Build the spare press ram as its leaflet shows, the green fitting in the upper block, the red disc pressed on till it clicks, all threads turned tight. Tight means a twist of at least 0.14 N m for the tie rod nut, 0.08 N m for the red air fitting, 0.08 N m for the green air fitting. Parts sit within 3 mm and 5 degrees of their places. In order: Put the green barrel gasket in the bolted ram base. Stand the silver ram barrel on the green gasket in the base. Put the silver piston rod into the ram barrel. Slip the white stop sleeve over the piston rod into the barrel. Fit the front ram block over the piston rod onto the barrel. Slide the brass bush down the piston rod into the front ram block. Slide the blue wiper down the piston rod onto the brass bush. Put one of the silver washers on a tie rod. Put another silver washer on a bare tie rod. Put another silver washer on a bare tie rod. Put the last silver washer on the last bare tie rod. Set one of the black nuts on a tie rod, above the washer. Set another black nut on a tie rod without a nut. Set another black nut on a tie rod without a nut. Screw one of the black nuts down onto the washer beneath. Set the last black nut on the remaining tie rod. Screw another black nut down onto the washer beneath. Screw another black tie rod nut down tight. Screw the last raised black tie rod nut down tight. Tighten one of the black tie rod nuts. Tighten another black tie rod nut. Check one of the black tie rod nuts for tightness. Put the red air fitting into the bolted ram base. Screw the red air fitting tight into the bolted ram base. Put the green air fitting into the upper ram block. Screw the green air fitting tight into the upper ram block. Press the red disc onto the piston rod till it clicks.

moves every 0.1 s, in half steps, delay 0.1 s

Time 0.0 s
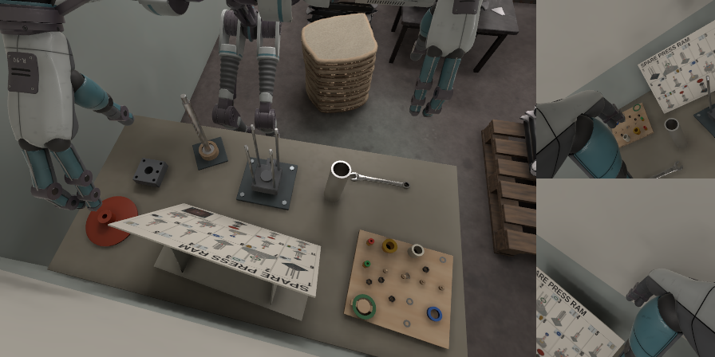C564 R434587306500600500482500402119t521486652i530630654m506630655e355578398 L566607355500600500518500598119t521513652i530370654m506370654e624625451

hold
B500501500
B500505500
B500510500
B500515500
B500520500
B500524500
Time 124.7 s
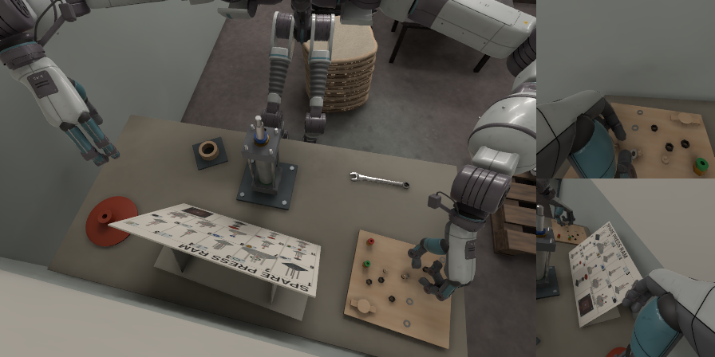C564 R402622340499600500546500411087t521504653i534611655m510611655e348613457 L579688275459590489475500597008t524461634i526422635m509445593e665636399

L488526500500498500500
L490522498
L492518499
L492516499
L494512499
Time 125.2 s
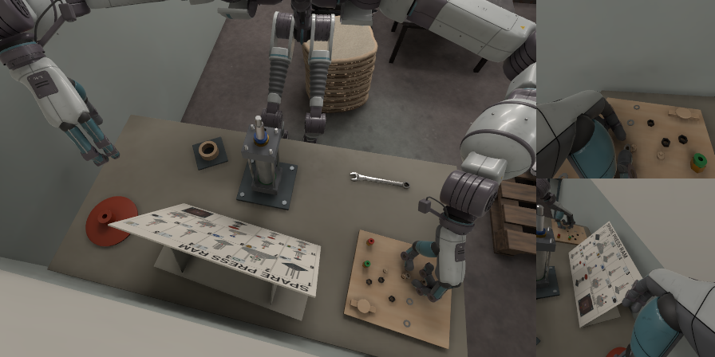C564 R402622340499600500546500411087t521504653i534611655m510611655e348613457 L576694275459590489474500596008t524461634i526422635m509445593e663638398

hold
hold
Lt500499500i500502500
Lt500495500i500505500
hold
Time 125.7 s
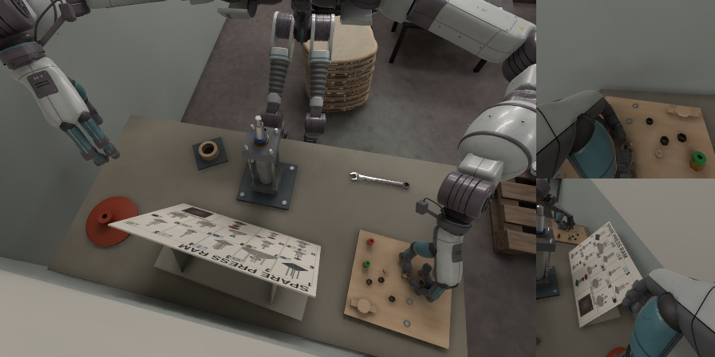C564 R402622340499600500546500411087t521504653i534611655m510611655e348613457 L575695275459590489474500596007t524461634i526423635m509446593e663639397

Li501505500
Lt500497500i501505500
Lt500497500i501505500
Lt500501499i500501499
Lt500500498i500501498m500500497
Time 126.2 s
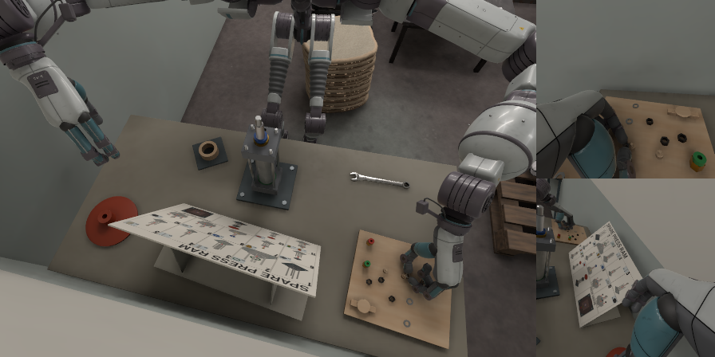C564 R402622340499600500546500411087t521504653i534611655m510611655e348613457 L576695275459590489474500596000t524457634i527429636m509446593e663638397

Lt500499498m500501496
Lt500497499i500503500
Lm500500496
hold
L500500500m500499497
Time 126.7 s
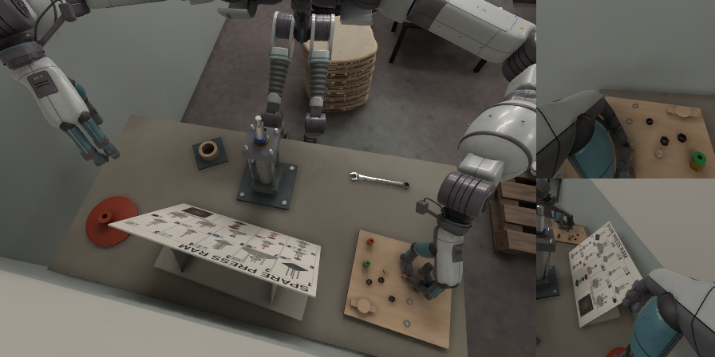C564 R402622340499600500546500411087t521504653i534611655m510611655e348613457 L576695275459590489474500596000t524457633i527429636m509446587e663639397

L500498500
L504488501
L507478505
L502470513500502498500
L492466521501506496500
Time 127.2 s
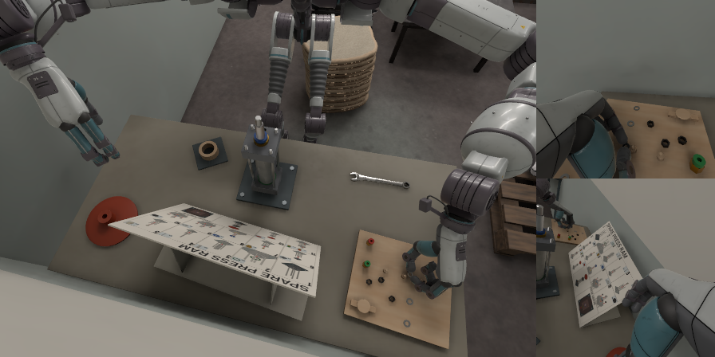C564 R402622340500600500546500411087t521504653i534611655m510611655e348613457 L576692276459590489474500596000t524457633i527429636m509445585e664638398

L474456532499514492500
L457448545498520489500
L443440557498524487500e500476498
L438436564501526486500e501470496
L435432566501526486500
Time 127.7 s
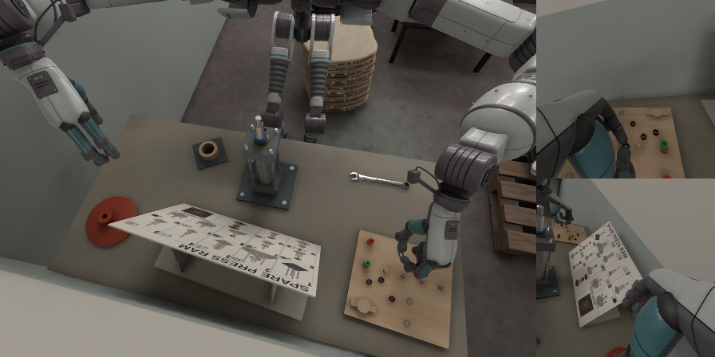C564 R402622340500600500546500411087t521504653i534611655m510611655e348613457 L567679287465594493489503599000t524457633i527429636m509445585e665634399

L435432566501526486500
L435432566501528486500
L435434566501528486500
L435434566501528486500e480470474
L433432565501528484500
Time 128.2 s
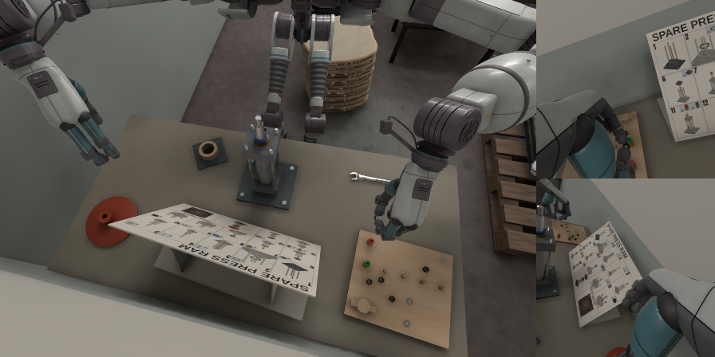C564 R402622340499600500546500411087t521504653i534611655m510611655e348614457 L551662304477597499513504599000t524457633i527429636m509445585e663628396

L433432565501528484500
L433434565501526486500
L435432567501526486500
L435432567499528486500e466460463
L435432567496528487500e464456465
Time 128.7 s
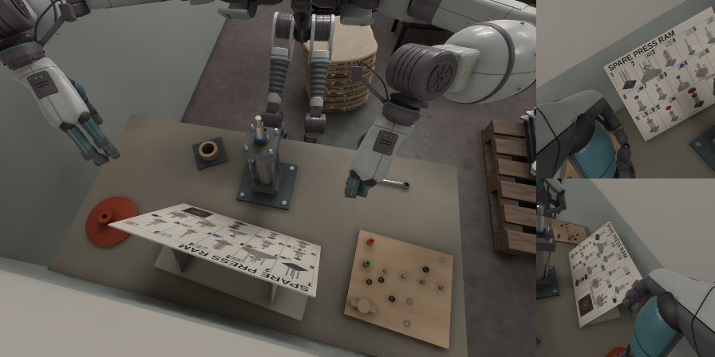C564 R402622340499600500546500411087t521504653i534611655m510611655e348614457 L535645322490600501536502593000t524457633i527429636m509445585e656620388

L433432567496528489500e460454464
L433434569494528489500
L435434567494526487500
L432434563494526487500
L427434556494526489500
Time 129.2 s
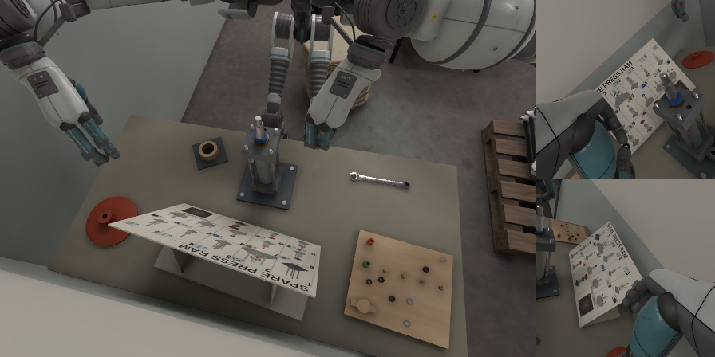C564 R402622340499600500546500411087t521504653i534611655m510611655e348614457 L519627340501600496558502581000t524457633i527429636m509445585e645609378

L417438542492526490500e425448456
L409442530492526490500e414444456
L400454525492528490500e408448457
L400474523490528490500
L415520519491524492500
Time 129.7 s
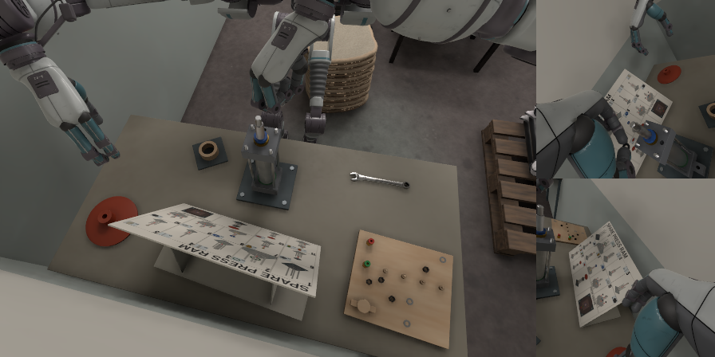C564 R402622340499600500546500411087t521504653i534611655m510611655e348614457 L496613349509599487576502564000t524457633i527429636m509445585e624595367

L434566516492518497500
L453592510494514499500e472540477
L466588508496510499500e479538482
L479572506498506500500e490532488
L487550504498504500500
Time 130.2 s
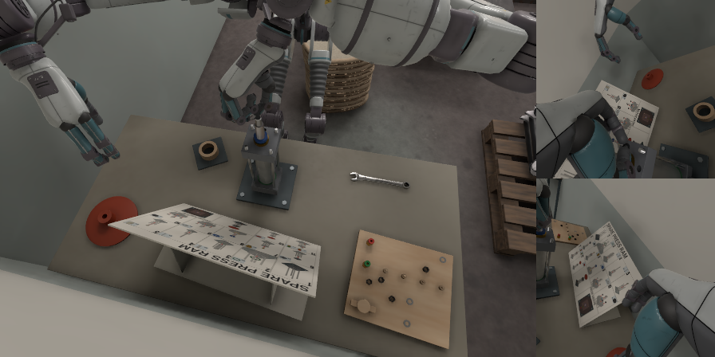C564 R402622340499600500546500411087t521504653i534611655m510611655e348613457 L482630352511597480585502553000t524457633i527429636m509445585e611599360

L493524503
hold
L502500500500500502500
hold
hold
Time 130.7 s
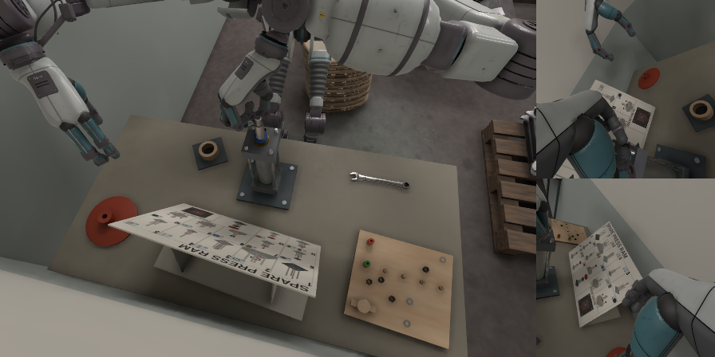C564 R402622340500600500546500411087t521504653i534611655m510611655e348613457 L481635353510597479585502552000t524457633i527429636m509445585e610602359

L500502498504500503500
L503504496509500506500
L505504497511500506500
L504504499507500505500
L502508498504500503500
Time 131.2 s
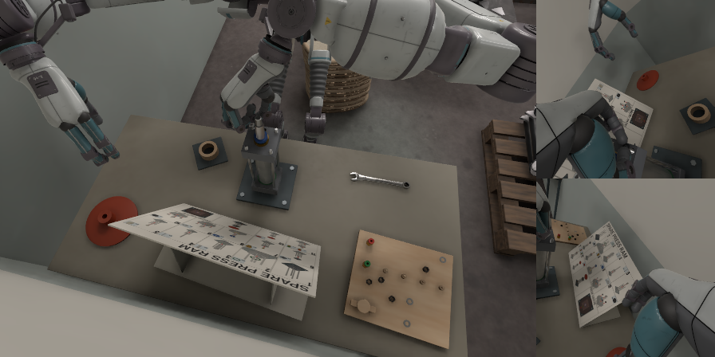C564 R402622340500600500546500411087t521504653i534611655m510611655e348613457 L481635352507599484585502552000t524457633i527429636m509445585e612604359

L500510500
L500510500
L500510500
L500512500
L500510500
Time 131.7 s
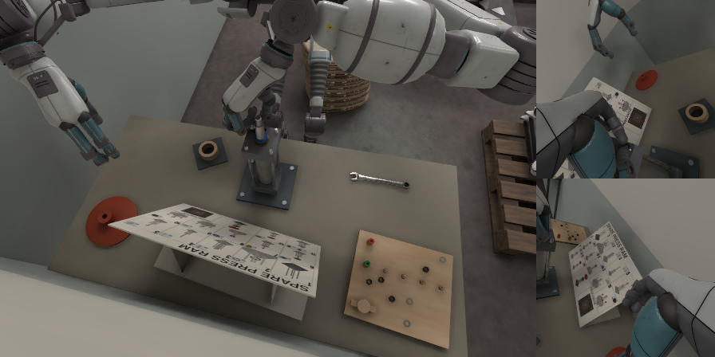C564 R402622340500600500546500411087t521504653i534611655m510611655e348613457 L482638352506599486585502552000t524457633i527429636m509445585e613607359

hold
hold
Lt500498499i500502499
Lt500499500i500501500
Lt500501500i500499500
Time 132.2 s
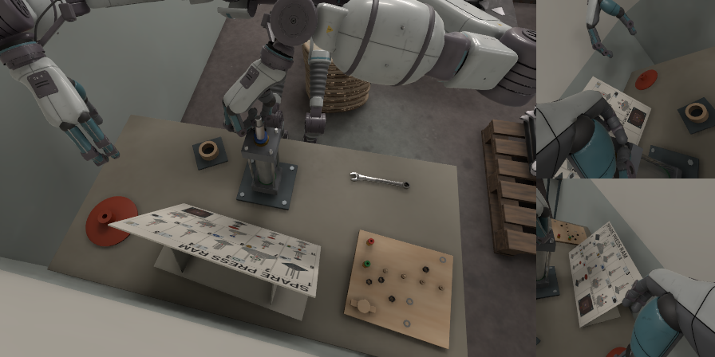C564 R402622340499600500546500411087t521504653i534611655m510611655e348613457 L482638352506599485585503552000t524457633i527429636m509445585e613607359

hold
Lt500502500i500498500
L500502500
Lt500503500i499496500
Lt500505500i499491500m500500502
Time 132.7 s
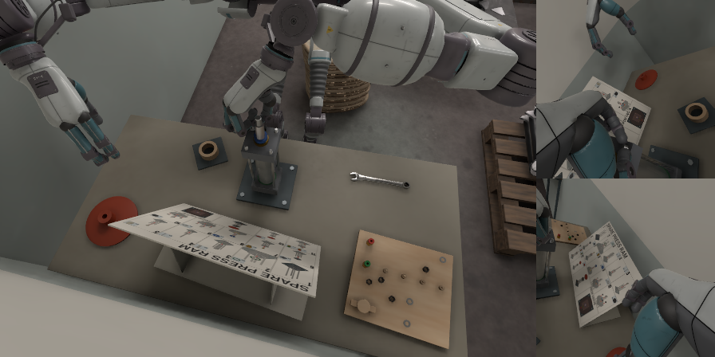C564 R402622340499600500546500411087t521504653i534611655m510611655e348613457 L482639352506599485585503552002t524459633i527428635m509445585e613607359

Lt500503500i499491500m500500505
Lt500501500i499496500m500500506
Li500501500
Lm500500502
Lm500500501
Lm500500501
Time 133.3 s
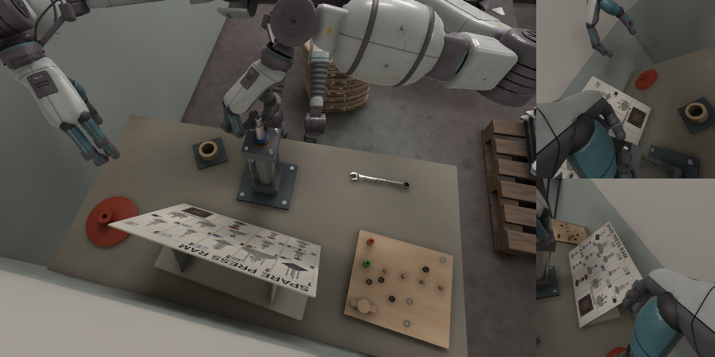C564 R402622340499600500546500411087t521504653i534611655m510611655e348613457 L482639352506599485585503552008t524462633i526421635m509445592e613607359

hold
L500496500
L500482500
L500466498
L503456496
L507450495
L515434486
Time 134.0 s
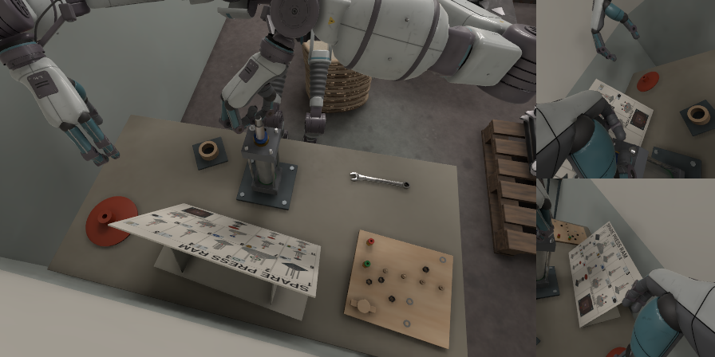C564 R402622340499600500546500411087t521504653i534611655m510611655e348613457 L482633352506599485585503552008t524462633i526422635m509445592e613605359

L522420478502500500500e512460514
L530410467
L540416460502500500500
L557458445502502500500
L569506431504502501500
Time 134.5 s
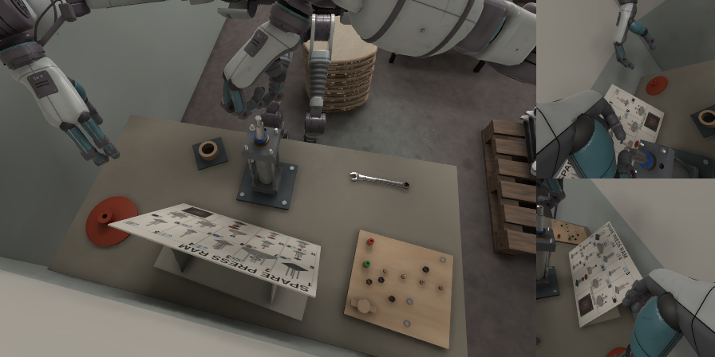C564 R402622341500600500546500411087t521504653i534611655m510611655e348613457 L488613346506599486585502552008t524462633i526422635m509445592e616597362

L574544426504502501500e561550521
L570558427504502503500e561550523
L567564433e555552524
L567564435502500500500e547550523
L565564433504500501500e544542524
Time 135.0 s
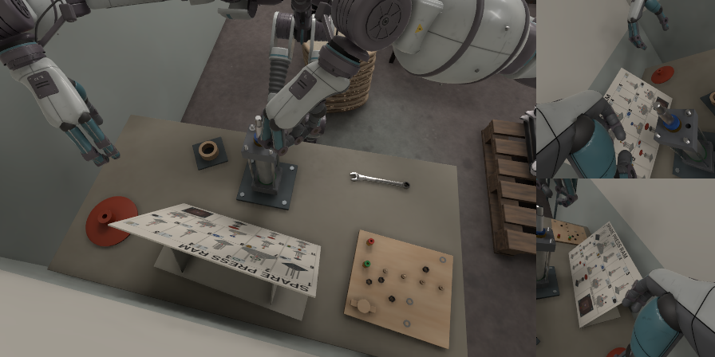C564 R402622340499600500546500411087t521504653i534611655m510611655e348614457 L506622328504599489586502551008t524462633i526422635m509445592e631608368

L565564433504502501500
L567566433
L567564435502502500500
L567564435
L565564434504500503500
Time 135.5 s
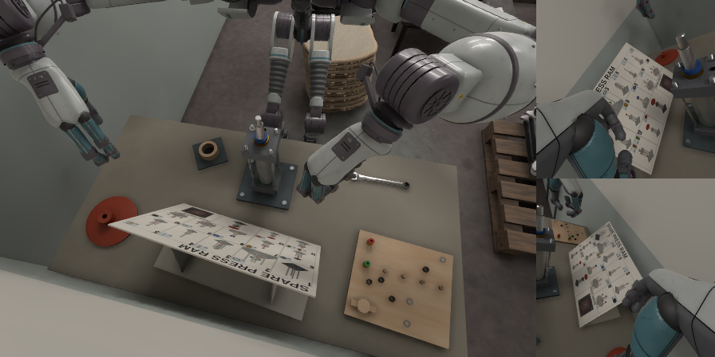C564 R402622340499600500546500411087t521504653i534611655m510611655e348613457 L523638310503600492587501549008t524462633i526422635m509445592e641619374

L565564434e520528516
L567564433502502500500e516524513
L567564433502502500500e514524513
L565564433
L565564434502500500500
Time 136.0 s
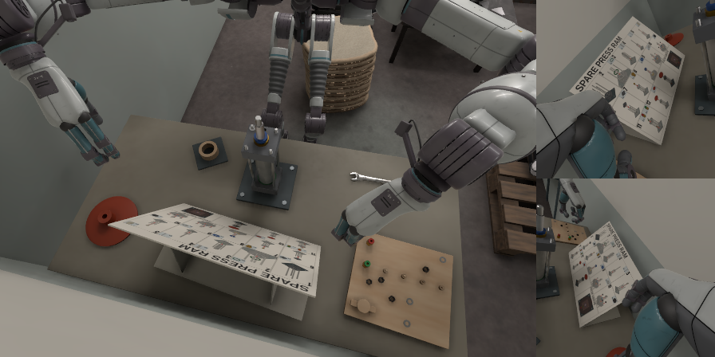C564 R402622340499600500546500411087t521504653i534611655m510611655e348614457 L540655293502600495588501548008t524462633i526422635m509445592e646627378

L567566435504502501500
L567564435
L565564433502502500500
L565564434e486520489
L565564434502500500500e480520486
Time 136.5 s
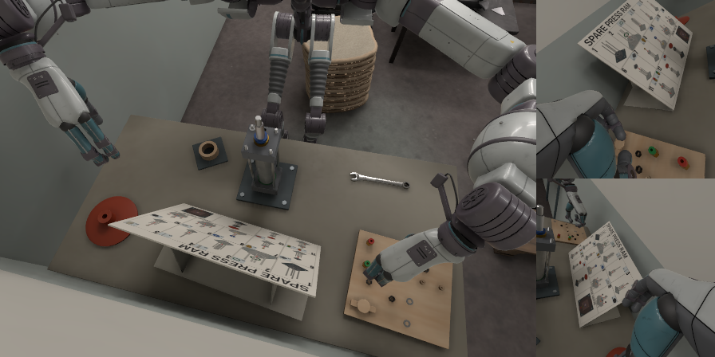C564 R402622340499600500546500411087t521504653i534611655m510611655e348613457 L557672276500600498588500547008t524462633i526422635m509445592e644635377

L562560438502500500500e477518484
L555554445e473516479
L542542457500500500500
L530528471500500500500
L513512484
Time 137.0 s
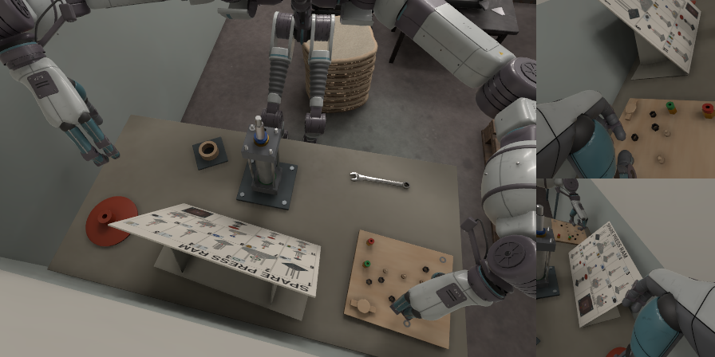C564 R402622340499600500546500411087t521504653i534611655m510611655e348614457 L571687261499600501589501546008t524462633i526422635m509445592e638640373

L505504495
hold
hold
L498508500
L498522502
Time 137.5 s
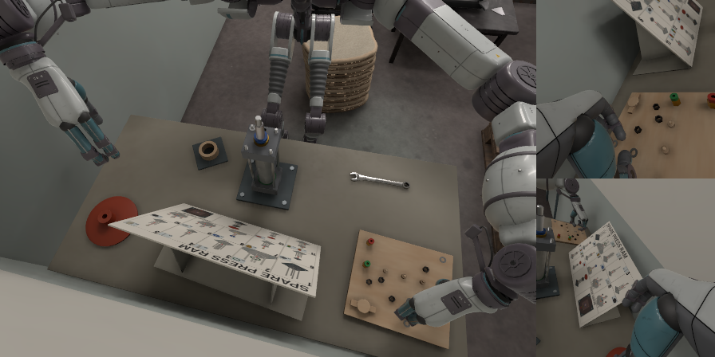C564 R402622340499600500546500411087t521504653i534611655m510611655e348613457 L573689259499600500589501546008t524462633i526422635m509445592e637641372

L498534502500500498500
L500536500
L500530500
L500518500
hold
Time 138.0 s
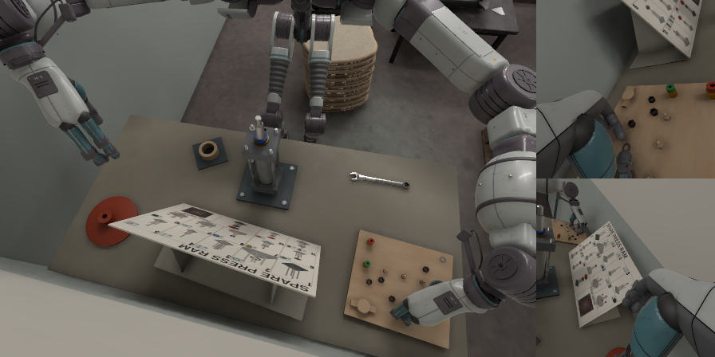C564 R402622340499600500546500411087t521504653i534611655m510611655e348614457 L573696259500600501589500546008t524462633i526422635m509445592e636644372

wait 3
Lt500497500i500502501
L500506502t500496500i500504501
Lt500496500
L502506500t500496500i500504501
Li500504501
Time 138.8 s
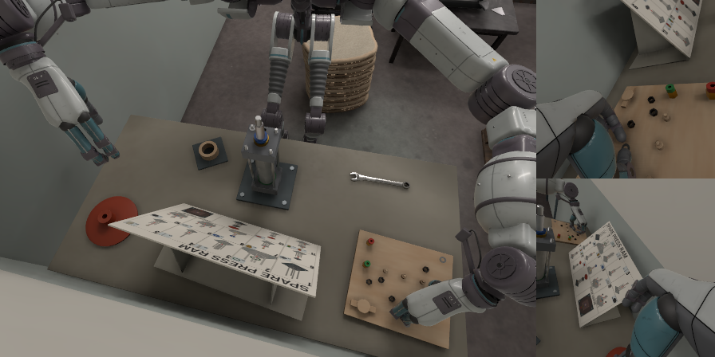C564 R402622341500600500546500411087t521504653i534611655m510611655e348614457 L573696259500600500589500546003t524459633i527425635m509445592e636644372

Lt500497500i500504501
Lt500501499i500500501
Lt500499498i500501499m500500498
Lm500500496
Lt500497500i500502500
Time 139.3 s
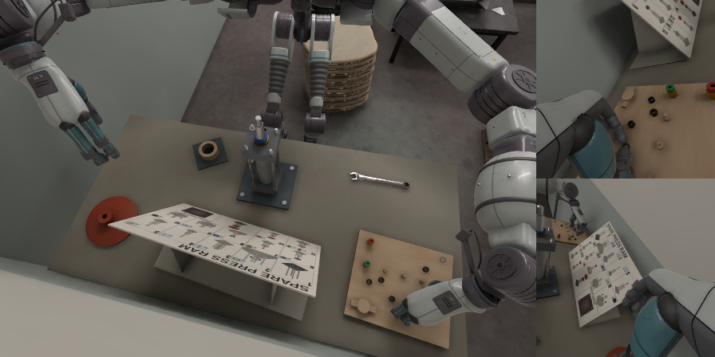C564 R402622341500600500546500411087t521504653i534611655m510611655e348614457 L573696259500600500589500546000t524457633i527428635m509445592e636644372

Lm500500496
Lm500500497
hold
L500496500t501498499
L500486500
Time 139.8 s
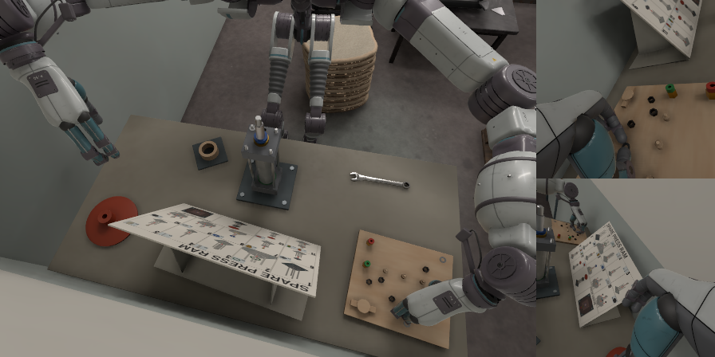C564 R402622341500600500546500411087t521504653i534611655m510611655e348613457 L573696259500600500589500546000t524457634i527428635m509445586e636644372

L497476504
L490468508500502500500
L476464520500506500500
L459460533500510500500
L443456547500512500500
